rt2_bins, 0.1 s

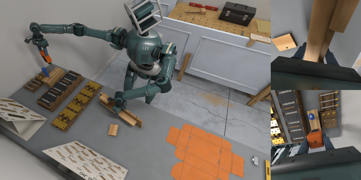R 419 -710 282, 20 1 -98, 8 -100 1, 42. L 496 51 61, 3 0 -100, -99 17 -3, 58. Base. Camera 929 385 1067, -54 -26 -80, -46 89 2

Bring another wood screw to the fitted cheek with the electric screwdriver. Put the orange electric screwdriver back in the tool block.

0 128 128 128 128 128 128 181 128 128 128 128 128 128 213 128 128 128
